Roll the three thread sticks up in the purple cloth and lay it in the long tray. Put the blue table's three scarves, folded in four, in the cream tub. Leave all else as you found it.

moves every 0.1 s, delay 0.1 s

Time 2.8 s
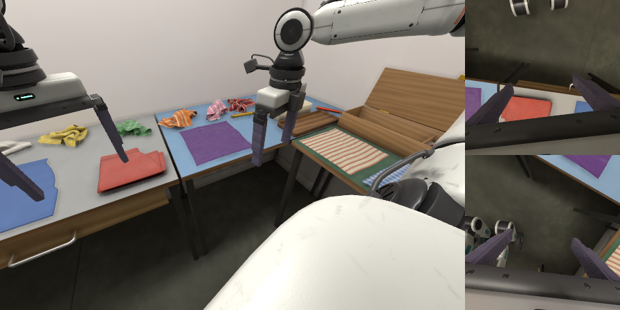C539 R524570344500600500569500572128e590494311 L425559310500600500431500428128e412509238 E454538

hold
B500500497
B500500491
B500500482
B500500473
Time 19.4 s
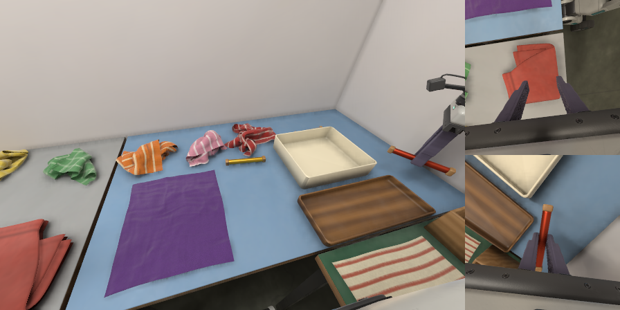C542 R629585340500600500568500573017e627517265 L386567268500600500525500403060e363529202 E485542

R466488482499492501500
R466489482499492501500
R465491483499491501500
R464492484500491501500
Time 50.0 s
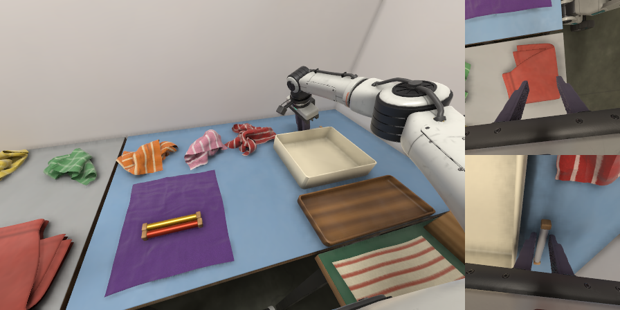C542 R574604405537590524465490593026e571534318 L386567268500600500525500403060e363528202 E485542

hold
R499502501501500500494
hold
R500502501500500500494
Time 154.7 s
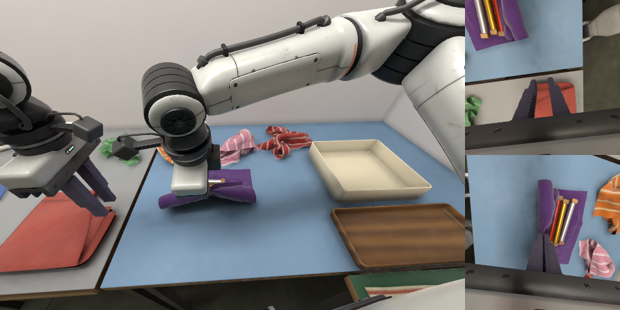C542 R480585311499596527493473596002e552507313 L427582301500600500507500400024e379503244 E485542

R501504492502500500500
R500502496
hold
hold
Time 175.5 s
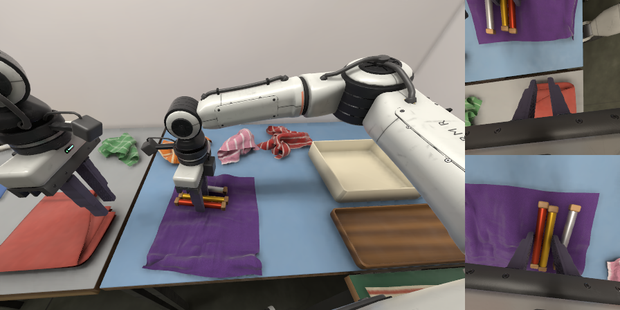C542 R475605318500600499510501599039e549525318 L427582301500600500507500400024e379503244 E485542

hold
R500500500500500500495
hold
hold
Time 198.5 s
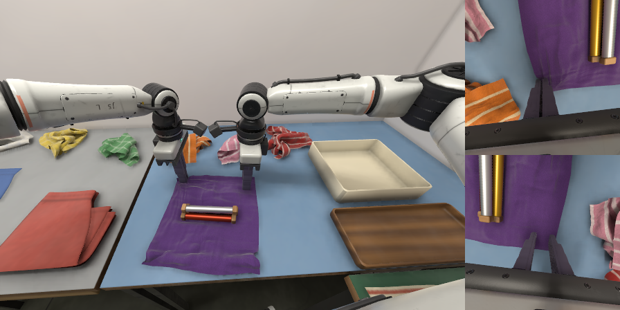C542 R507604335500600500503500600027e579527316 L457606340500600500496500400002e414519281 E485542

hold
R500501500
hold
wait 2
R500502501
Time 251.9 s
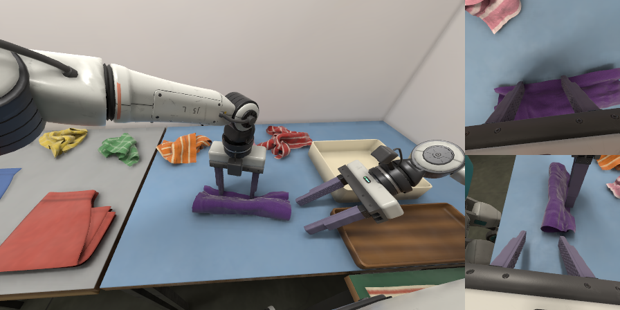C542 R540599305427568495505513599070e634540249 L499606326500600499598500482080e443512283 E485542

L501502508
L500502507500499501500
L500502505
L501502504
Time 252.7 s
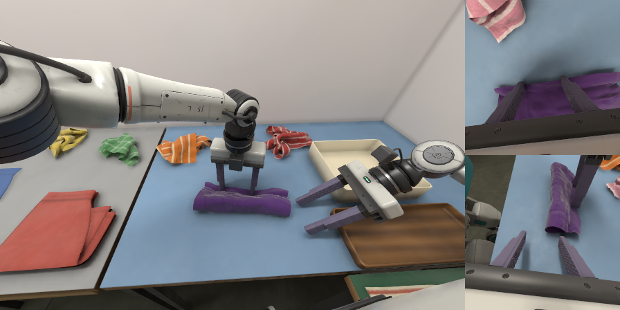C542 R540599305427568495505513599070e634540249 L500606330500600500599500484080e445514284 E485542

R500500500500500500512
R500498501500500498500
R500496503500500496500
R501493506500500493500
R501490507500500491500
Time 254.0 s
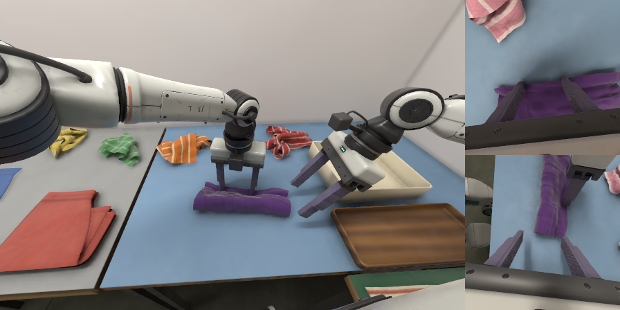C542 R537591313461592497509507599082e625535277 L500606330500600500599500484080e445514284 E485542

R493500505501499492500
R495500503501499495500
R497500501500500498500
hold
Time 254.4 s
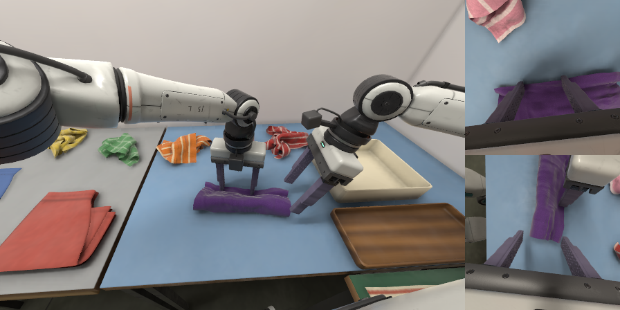C542 R534591315470595498509505600082e621534284 L500606330500600500599500484080e445514284 E485542

hold
R500503500500500500497
R499505500
R498508500500499500500
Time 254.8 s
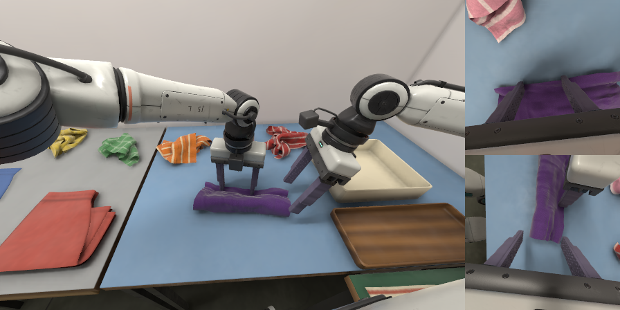C542 R534592315471596498509505599082e621534285 L500606330500600500599500484080e445514284 E485542

R498510500500499499500
R498512500
R497514500500499499500
R497515500501499499500
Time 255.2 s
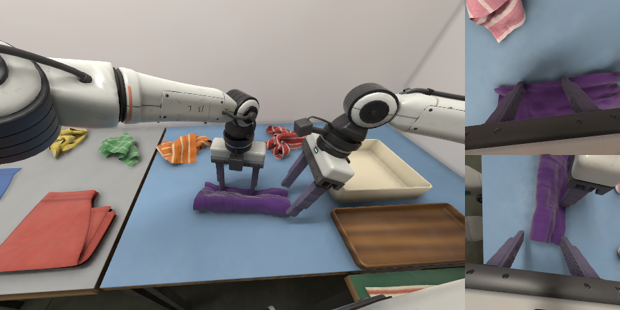C542 R532597315472596498508505600079e620535287 L500606330500600500599500484080e445514284 E485542

R497514500
R497512500500499499500
R497510500e496499505
R498508500e497497503
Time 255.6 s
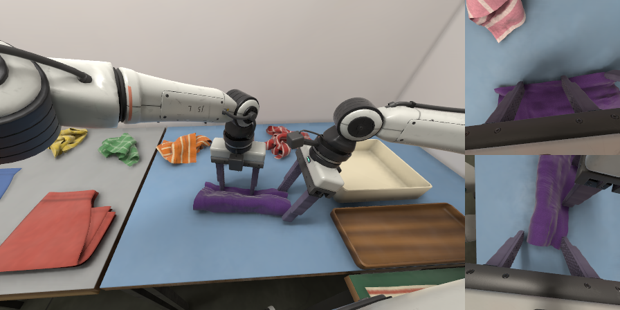C542 R531603315474596498506504600079e618536289 L500606330500600500599500484080e445514284 E485542

R499505500
R500503500
hold
hold
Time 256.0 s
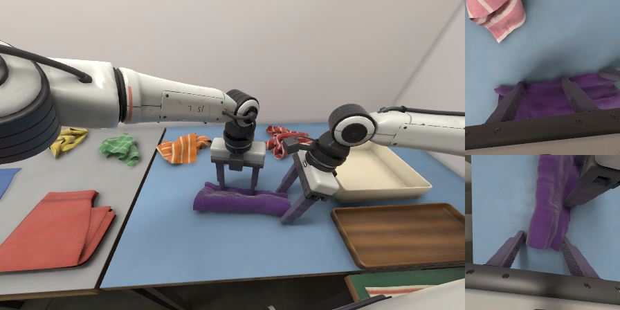C542 R531605315474596498507504600079e618535289 L500606330500600500599500484080e445514284 E485542

hold
R499500500500500500460
R499500499500500499460
R499500498500500499460
R499500498
R500500498501500500465
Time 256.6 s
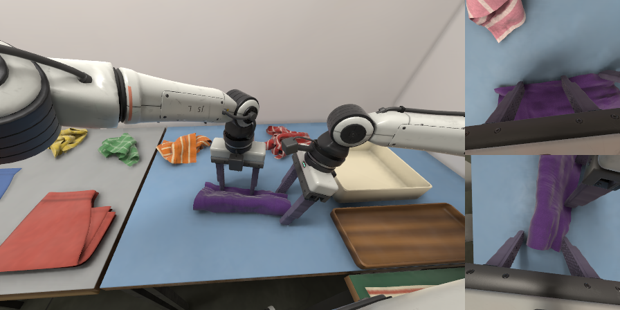C542 R530605314474597498507504600061e618535289 L500606330500600500599500484080e445514284 E485542

R500500498
R499500498500500500495
R499500499500500500490
hold
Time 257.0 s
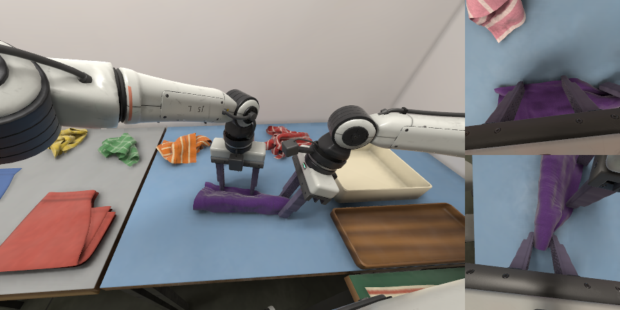C542 R530604313474597499507503600027e618535289 L500606330500600500599500484080e445514284 E485542

R500501500500500500510
hold
hold
R500500500
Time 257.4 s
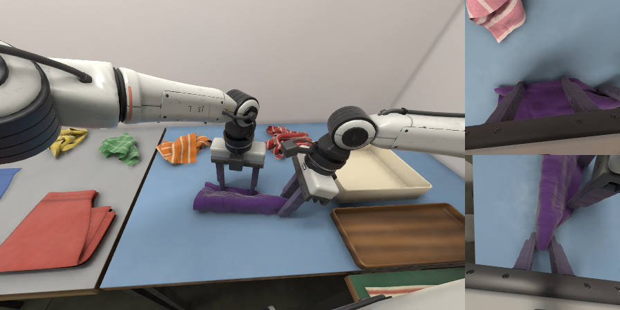C542 R530605313474597499507503600034e618535289 L500606330500600500599500484080e445514284 E485542

hold
hold
R500500500500500500490
R500500500500500500490
R500500500500500500490
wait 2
R500500501499500500490
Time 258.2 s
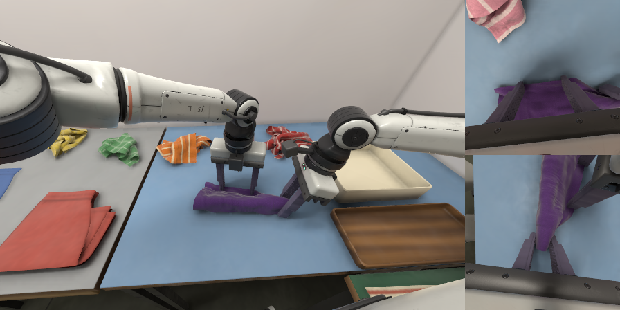C542 R530605313474597499507503600026e618535289 L500606330500600500599500484080e445514284 E485542

R500500501499500500490
R500500500500500500490
hold
R500501500500500500492
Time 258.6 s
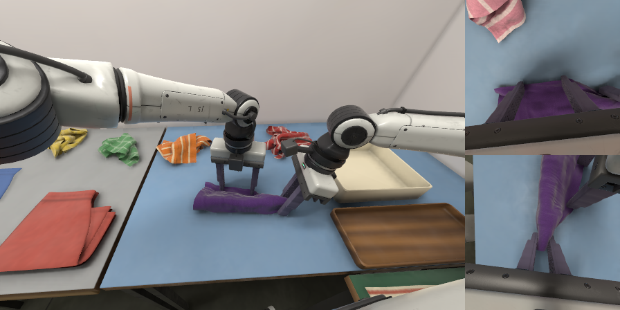C542 R530604313474597498507503600017e618535289 L500606330500600500599500484080e445514284 E485542

R500501500500500500492
R500500500500500500495
hold
R501501500
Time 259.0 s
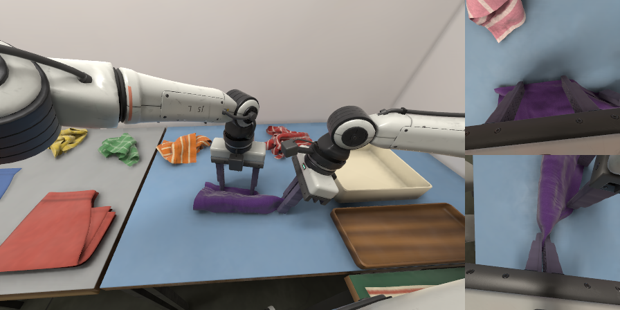C542 R530604313474597499507503600004e618535289 L500606330500600500599500484080e445514284 E485542

hold
hold
R500500500
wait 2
R499500500499501500500
hold
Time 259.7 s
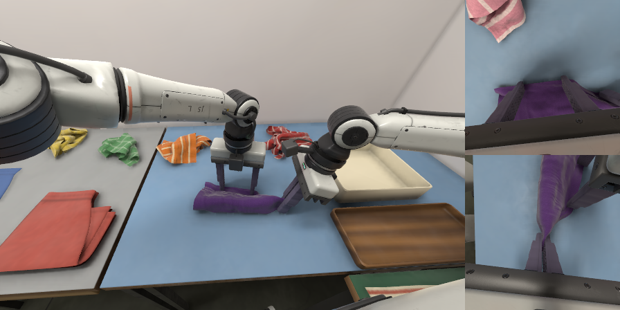C542 R530604313474597499507503600004e618535289 L500606330500600500599500484080e445514284 E485542

R500500500500500500500
hold
hold
L499495500500501500500
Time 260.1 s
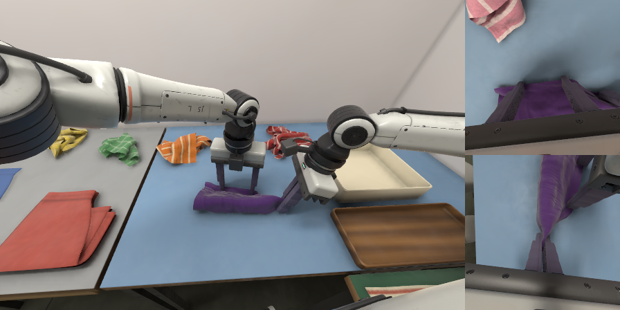C542 R530604313474597498508504600004e618535289 L500606330500600500599500484080e445514284 E485542

L498488501500502500500
L498480501500503500500
L497476500500504500500
L495479500500507499500
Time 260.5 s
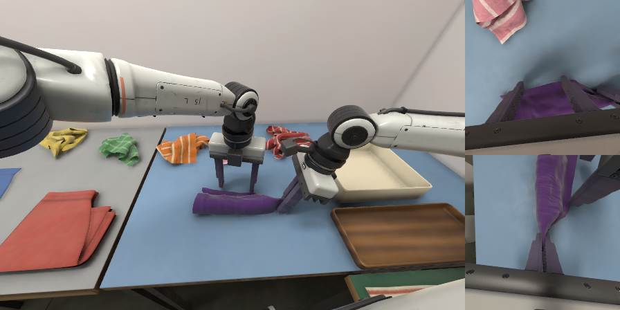C542 R530604313474597498507504600004e618535289 L499601330500600500598500482080e444512283 E485542

L493485499501511499500
L492490498501513498500
L491494497501513497500
L491495497501514497500
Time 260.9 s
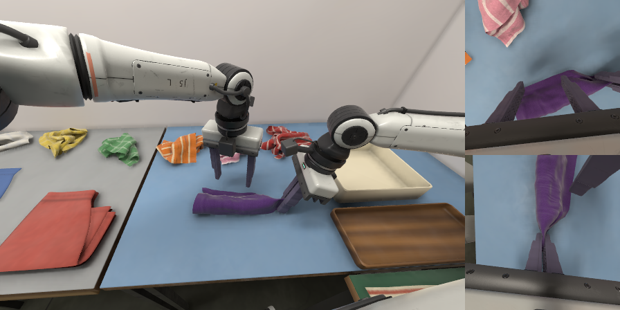C542 R530604313474597498507504600004e618535289 L496593329502600501594498467080e439508282 E485542

L491495496501514498500
L491495496501514498500
L491495497501514497500
L491496497501514497500
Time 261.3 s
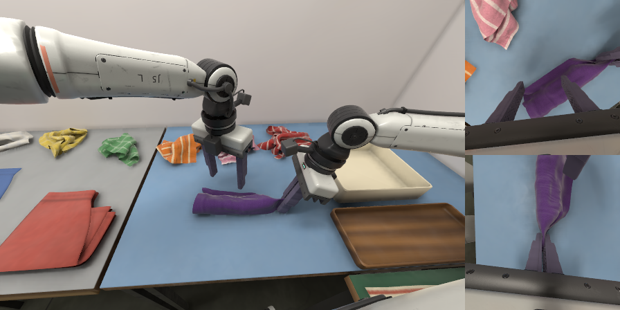C542 R530604313474597498507504600004e618535289 L492591327507600502583495445080e428507280 E485542

L491496497500514498500
L491495496500514498500
L491496496501514497500
L491497496502513497500
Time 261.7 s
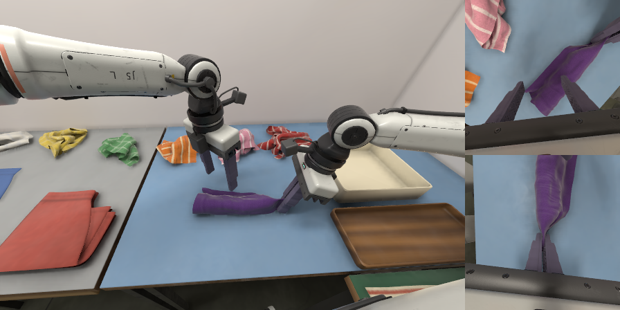C542 R530604313474597498507504600004e618535289 L488589326511599502571493430080e423507279 E485542

L491499496502513498500
L490500496502514498500
L489502495502514498500
L489502495502514498500
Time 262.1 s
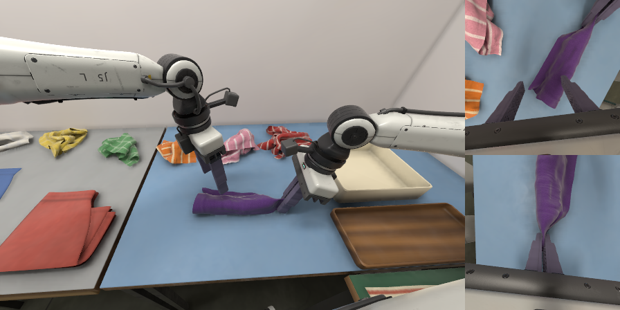C542 R530604313474597498507504600004e618535289 L484588324515599502554494416080e415509277 E485542

L490502495503514498500e485501494
L490502495503514498500
L490502495503513498500
L489502495502513498500
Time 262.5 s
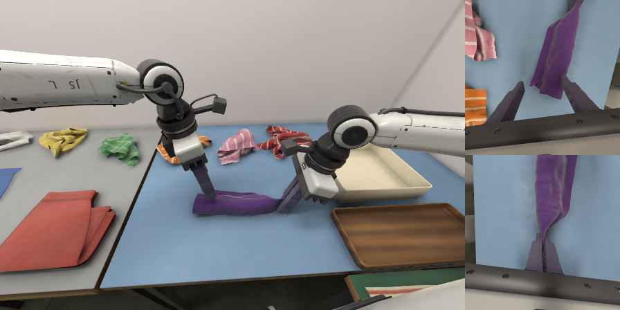C542 R530604313474597498507504600004e618535289 L479589322519598503531497405080e406510274 E485542

L489502495502514498500
L490502495503514498500
L490502495503513498500
L491502495502512498500
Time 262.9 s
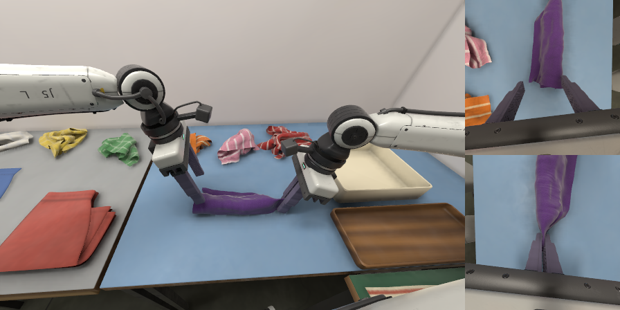C542 R530604313474597498507504600004e618535289 L475590320523597503513500401080e401513272 E485542

L492502496502511499500
L494501497502508499500
L496501498501505499500
L498501499
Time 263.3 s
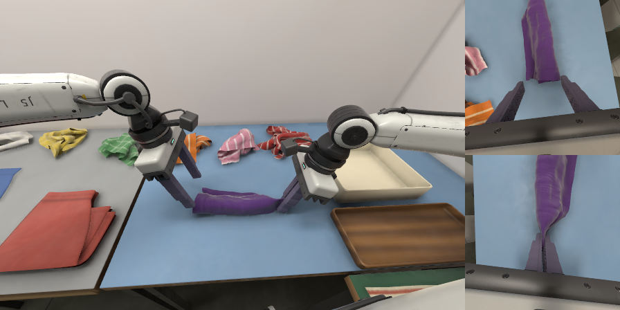C542 R530604313474597498507504600004e618535289 L471590318526597503496504400080e395516269 E485542

hold
hold
L500501499500500499492
L501503498
L502504496500499498500
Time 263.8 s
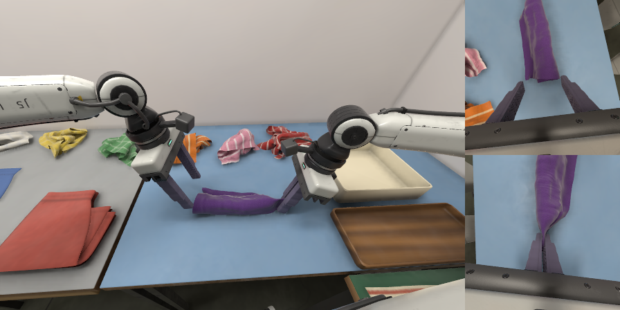C542 R530604313474597498507504600004e618535289 L471591317527596502495504400080e395516269 E485542

L502506495499498497500
L503508496499498496500
L504509496499499496500
L504510496500499496500
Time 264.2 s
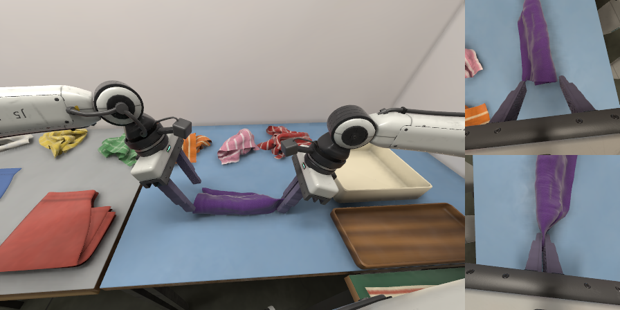C542 R530604313474597498507504600004e618535289 L472593316530595502497503400072e393518268 E485542

L504512497500499496500
L504513498500499497500
L504513499500499497500
L504511500
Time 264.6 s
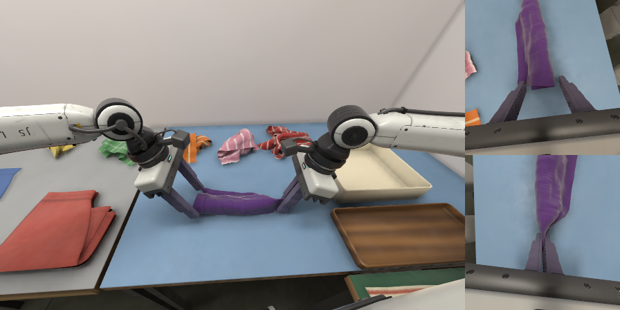C542 R530604313474597498507504600004e618535289 L474599314536593502499503400072e390523268 E485542

L504510500500499498500e502502502
L503508501e502502502
L502505501500500499500e500504501
L501503500
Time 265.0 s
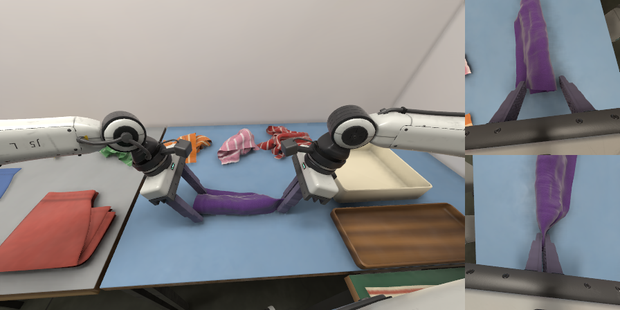C542 R530604313474597498507504600004e618535289 L475603314538592502500503400072e391524268 E485542

hold
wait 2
L500500500500500500462
hold
hold
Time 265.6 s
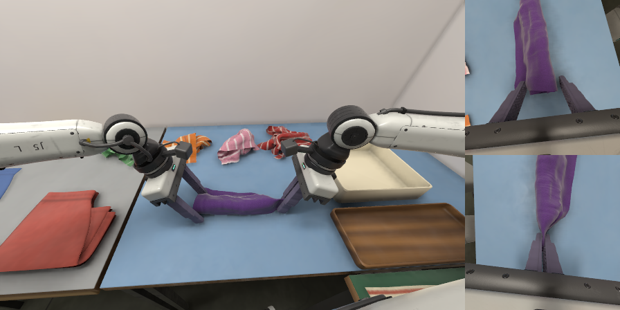C542 R530604313474597498507504600004e618535289 L475604314539592502500503400072e391525268 E485542

hold
hold
hold
hold
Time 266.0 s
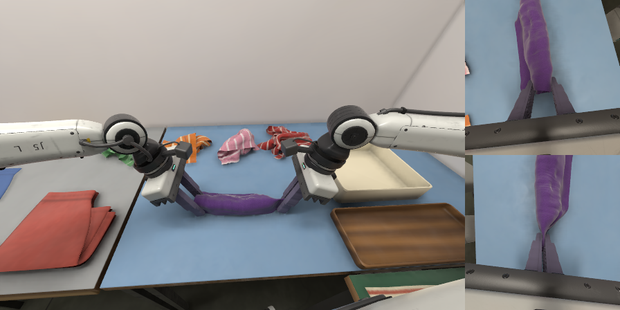C542 R530604313474597498507504600004e618535289 L475604314539592502500503400034e391525268 E485542

hold
L501500499
hold
L501500498
L501500498
L501500498
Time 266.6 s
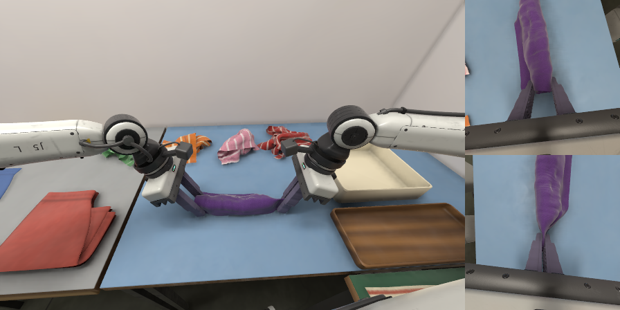C542 R530604313474597498507504600004e618535289 L476604314539592502500503400034e391525268 E485542

hold
hold
hold
L501500500500500500490
L501500500500500500490
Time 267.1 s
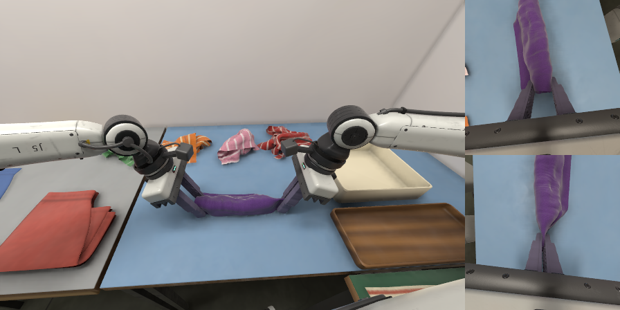C542 R530604313474597498507504600004e618535289 L476604313539592502500503400034e391525268 E485542

L501500499500500500490
hold
L500500500500500500490
L500500500500500500490
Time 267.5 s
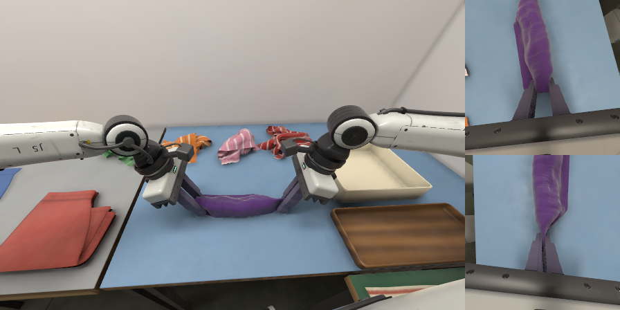C542 R530604313474597498507504600004e618535289 L476604313539592503500503400015e391525268 E485542

L500500500500500500493
L500500500500500500493
hold
hold
hold
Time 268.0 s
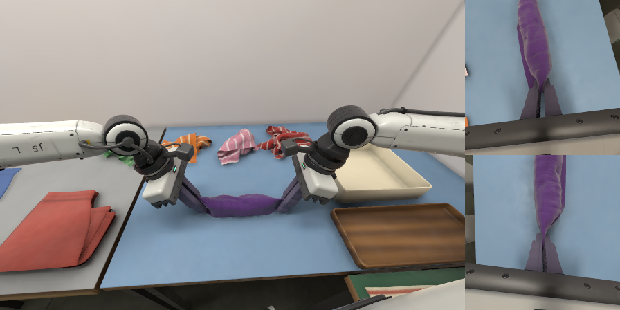C542 R530604313474597498507504600004e618535289 L476604313539592503500503400008e391525268 E485542

hold
hold
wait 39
L501500500
L502500500
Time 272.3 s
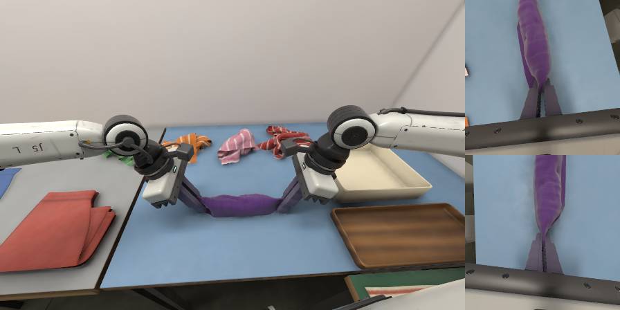C542 R530604313474597498507504600004e618535289 L476604313539592503500503400008e391525269 E485542

L502500500500499499500
hold
L501500499
hold
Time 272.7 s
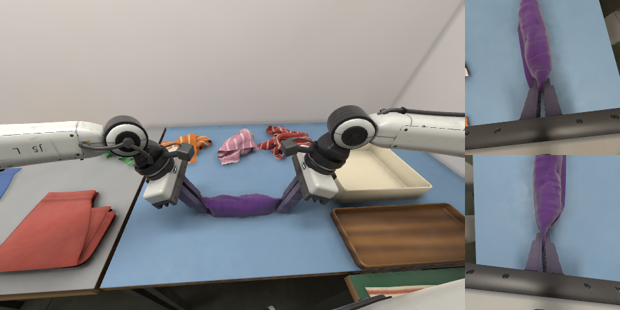C542 R530604313474597498507504600004e618535289 L477604313540592503501503400008e391525268 E485542

hold
hold
R500499500 L500498500
R500496500 L501496500
R500493499 L501493500
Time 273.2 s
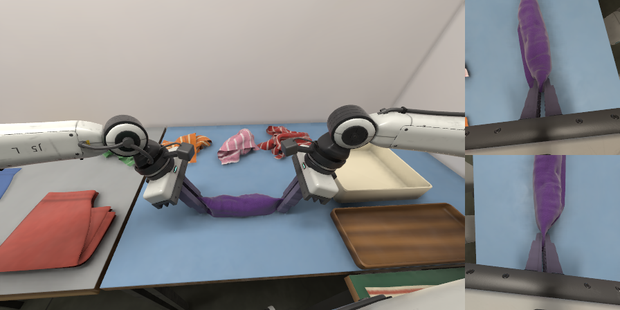C542 R530604313474597498507504600004e618535289 L477603313539592503501503400008e391525268 E485542

R500491499 L500491500
R500489500 L500489500
R500487500 L500487500
R500487500 L500486500500501501500
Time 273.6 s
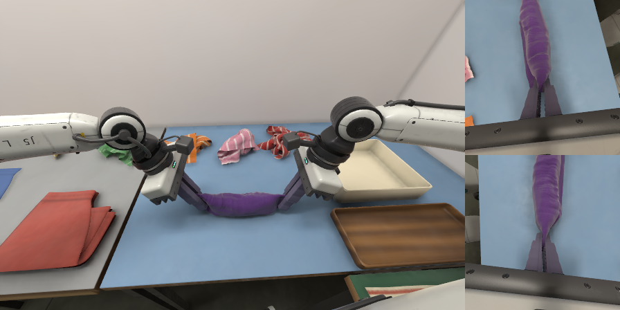C542 R530600313474597498507504600004e618534289 L477599313539592503501503400008e391523268 E485542

R499487500 L500487500
R499486500 L500487500
R500487500 L500487500
R500489500 L501488500
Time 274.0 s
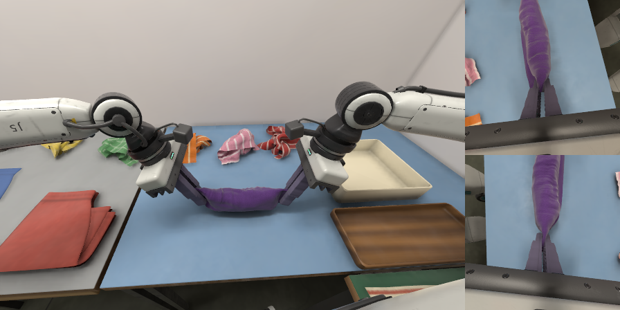C542 R530594313474597498508504600004e618533289 L477593313539592503500503400008e391520267 E485542

R500490500500499500500 L501490500499500500500
R500492500 L500493501
R500495500 L500495500
hold
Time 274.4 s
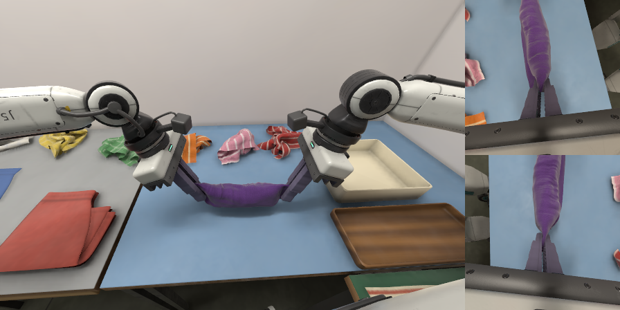C542 R530590313474597498507504600004e617532289 L477589313539592502500502400008e391519267 E485542

hold
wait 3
B500500499
B500500498
B500500497
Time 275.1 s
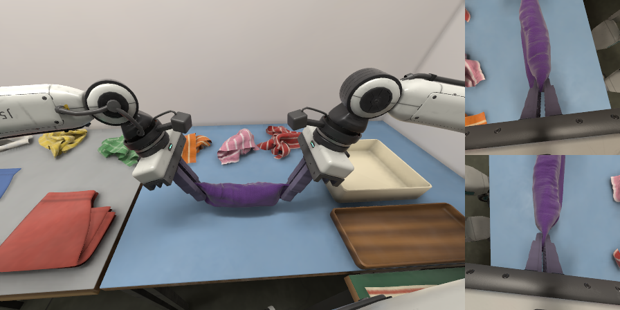C542 R530590313474597498507504600004e617531290 L478589313539592502500502400008e391518267 E485542

B500500496
B500500496
B500500496
B500500495
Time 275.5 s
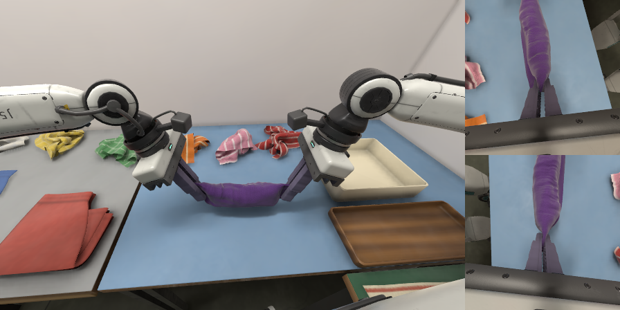C542 R530590313474597498507504600004e617532290 L478589313539592502500502400008e391518267 E485542

B500500494
B500500494
B500500494
B500500493
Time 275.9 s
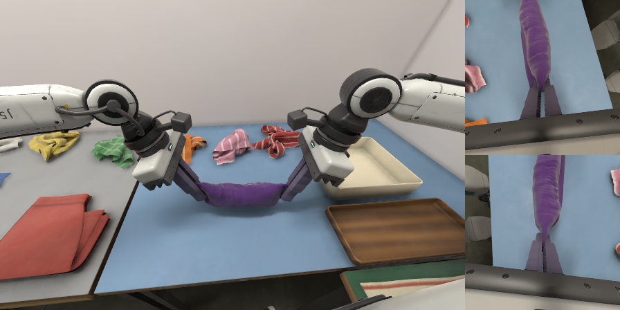C542 R530590313474597498507504600004e617532290 L478589313539592502500502400008e391518267 E485542

B500500493
B500500492
B500500492
B500500492
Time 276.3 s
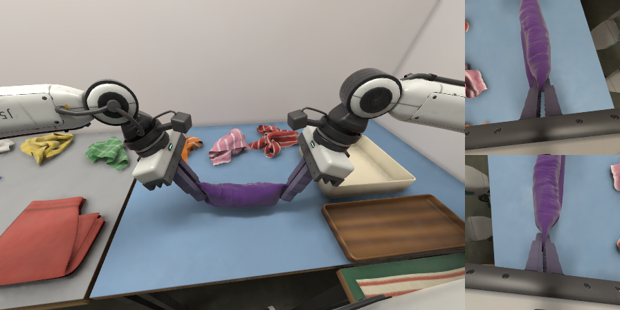C542 R530590313474597498507504600004e617532289 L478589313539592502500502400008e391518267 E485542

B500500492
B500500491
B500500491
B500500492
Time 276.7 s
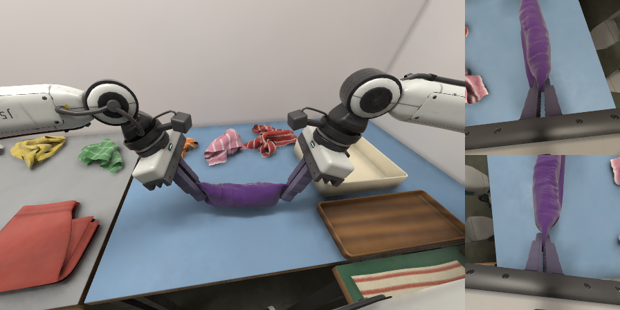C542 R530590313474597498507504600004e617532290 L478589313539592502500502400008e391518267 E485542

B500500492
B500500491
B500500491
B500500492
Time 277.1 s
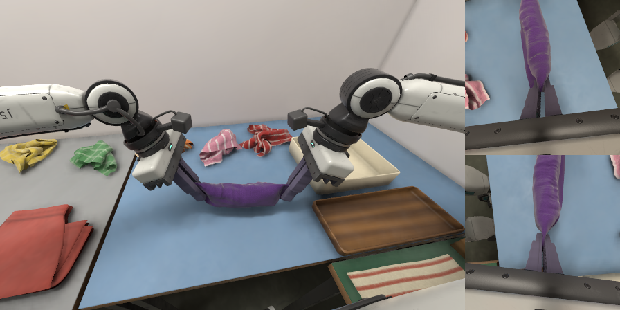C542 R530590313474597498507504600004e617532290 L478589313539592502500502400008e391518267 E485542

B500500492
B500500492
B500500493
B500500493
